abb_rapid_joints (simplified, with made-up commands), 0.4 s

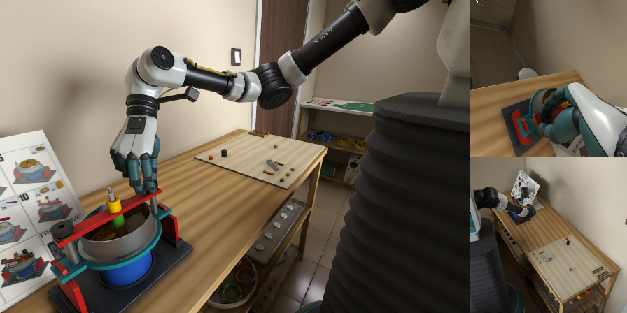R joints 17 44 86 72 -82 -52, 465 -417 177, -1 -1 -100, 63 78 -2, 21, tips 15 26 124, 24 63 126, 6 62 125, -10 40 61, -21 40 56. Torso joints 455. Base. Camera 593 5 425, -59 -69 -41, -76 65 2
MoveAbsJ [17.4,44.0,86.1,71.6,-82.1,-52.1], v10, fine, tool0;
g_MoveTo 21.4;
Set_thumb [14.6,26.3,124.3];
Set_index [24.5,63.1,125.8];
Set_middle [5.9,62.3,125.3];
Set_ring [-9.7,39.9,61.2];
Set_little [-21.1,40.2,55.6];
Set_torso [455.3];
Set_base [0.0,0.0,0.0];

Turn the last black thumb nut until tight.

MoveAbsJ [3.6,42.9,102.9,43.4,-66.2,0.2], v300, fine, tool0;
g_MoveTo 6.2;
Set_thumb [17.4,40.1,120.5];
Set_index [22.3,55.1,122.8];
Set_middle [6.0,54.6,121.5];
Set_ring [-9.6,40.8,57.5];
Set_little [-21.3,41.1,52.9];
Set_base [0.0,0.1,0.0];
